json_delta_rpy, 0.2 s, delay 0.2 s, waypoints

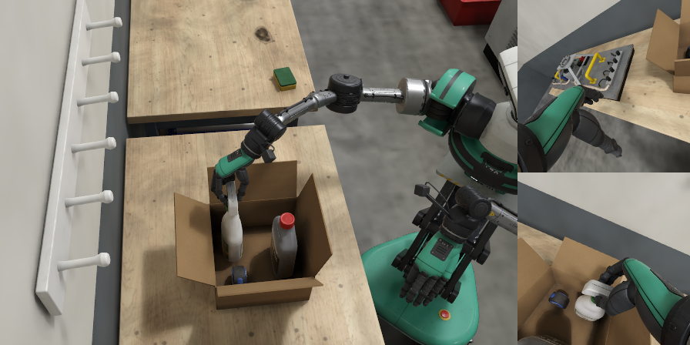R 661 -497 258, 23 24 -94, 71 -71 0, 18, tips 15 29 124, 23 61 126, 5 62 125, -10 42 56, -22 41 51. L 582 -11 296, 0 0 -100, -100 0 0, 96, tips 15 12 123, 21 -106 124, 4 -106 125, -13 -107 122, -28 -104 102. Camera 1262 8 1376, -50 -35 -79, -61 79 4

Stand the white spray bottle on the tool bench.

{"right": {"position": {"x": -2.4, "y": 3.7, "z": 19.9}, "grip": 0.04, "thumb": {"thumb_x": 3.5, "thumb_y": 28.3, "thumb_z": -10.8}, "index": {"index_x": -2.5, "index_y": -16.2, "index_z": -6.0}, "middle": {"middle_x": -0.3, "middle_y": -13.1, "middle_z": -5.7}, "ring": {"ring_x": -0.1, "ring_y": 0.2, "ring_z": -0.5}, "little": {"little_x": 0.8, "little_y": -1.0, "little_z": 1.6}}, "left": {"position": {"x": -0.6, "y": 0.4, "z": 0.5}}}
